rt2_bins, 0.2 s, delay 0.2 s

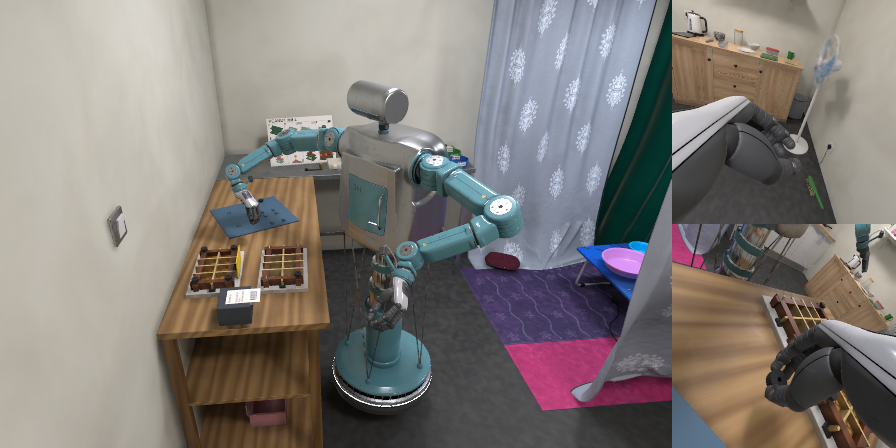R 324 -508 102, 0 0 -100, 0 100 0, 17, tips 15 29 124, 24 60 125, 6 61 125. L 506 423 221, 78 -25 -57, -31 -95 0, 13, tips 15 -33 124, 21 -61 125, 4 -61 125. Base. Camera 1194 1092 1020, -57 -68 -47, -76 65 -1

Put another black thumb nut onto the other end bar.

0 129 129 128 128 127 131 249 128 128 128 128 128 128 128 127 127 128 128 128 128 128 128 221 128 128 128 128 128 128 128 128 128 128 128 128
